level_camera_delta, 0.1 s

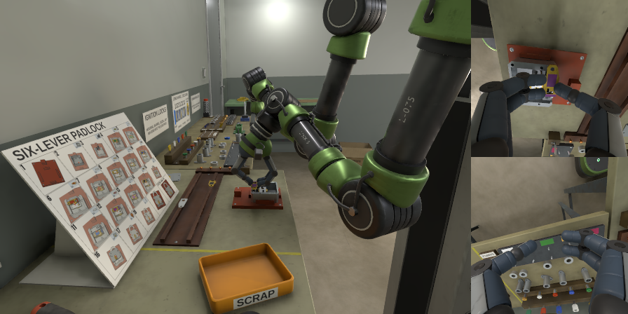R 88 264 1169, 0 100 0, -25 0 -97, 34, tips 0 -26 130, 12 25 131, -12 25 131. L 49 319 737, -1 100 0, -100 -1 6, 10, tips 0 15 129, 12 -13 130, -12 -12 130. Base. Camera 372, -1 30 95, 100 2 0

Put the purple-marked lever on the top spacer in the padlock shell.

R500500500500500500499t500500501i500500500m500500500 L525504516501499499490t500496498i500502499m500502499 B500500500
